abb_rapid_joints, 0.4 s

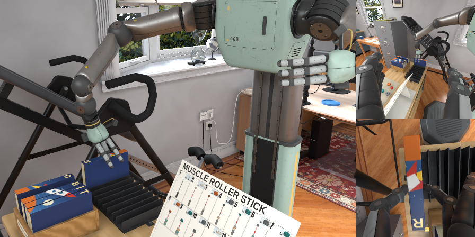R joints 75 49 -114 69 -67 10 30, 460 -426 890, -26 3 -97, 14 99 0, 24, tips 0 -22 145, 23 99 133, 0 20 146, -23 100 131. L joints -41 56 57 130 -57 52 143, 353 268 1318, 25 -95 -16, -97 -25 -5, 126, tips 0 76 145, 23 -74 147, 0 -74 147, -23 -74 147. Torso joints 916. Base. Camera 1181 652 1485, -69 -65 -33, -68 73 0
T_ROB_R: MoveAbsJ [75.3,48.7,-113.9,69.2,-66.9,10.1,30.1], vmax, fine, tool0;
T_ROB_R: g_MoveTo 24.0;
T_ROB_R: Set_thumb [0.0,-22.2,144.8];
T_ROB_R: Set_index [23.0,98.8,132.6];
T_ROB_R: Set_middle [0.0,19.5,146.3];
T_ROB_R: Set_ring [-23.0,100.3,131.3];
T_ROB_L: MoveAbsJ [-40.9,56.1,57.2,130.3,-57.2,52.1,143.5], vmax, fine, tool0;
T_ROB_L: g_MoveTo 126.1;
T_ROB_L: Set_thumb [0.0,75.8,144.9];
T_ROB_L: Set_index [23.0,-74.1,146.5];
T_ROB_L: Set_middle [0.0,-74.1,146.5];
T_ROB_L: Set_ring [-23.0,-74.1,146.5];
Set_torso [916.2];
Set_base [0.0,0.0,0.0];

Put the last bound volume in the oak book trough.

T_ROB_R: MoveAbsJ [78.4,51.2,-112.9,73.5,-70.2,9.3,31.2], vmax, fine, tool0;
T_ROB_R: g_MoveTo 8.2;
T_ROB_R: Set_thumb [0.0,10.0,128.1];
T_ROB_R: Set_index [23.0,87.8,140.8];
T_ROB_R: Set_middle [0.0,-25.7,117.2];
T_ROB_R: Set_ring [-23.0,90.8,139.2];
T_ROB_L: MoveAbsJ [-41.0,56.0,57.4,130.3,-57.3,52.2,143.4], vmax, fine, tool0;
